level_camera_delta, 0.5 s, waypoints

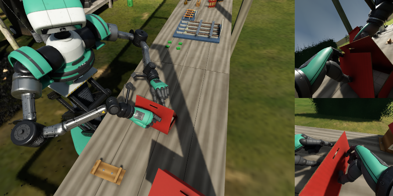R -3 656 478, 28 84 47, 87 -2 -49, 35, tips 15 12 111, 15 81 112, 6 43 74, -9 40 66, -21 39 59. L 40 644 548, 13 72 -68, -38 67 64, 55, tips 15 0 125, 15 -95 126, 6 -44 74, -10 -40 66, -22 -39 59. Base. Camera 1537, -3 74 68, 100 3 0

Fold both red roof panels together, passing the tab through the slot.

R504504507491500505499t500500500i500501500m500500499r500500500l499500500 L498502497503500498483t501491501i500511501m500500495r500500494l502500495 B500500500
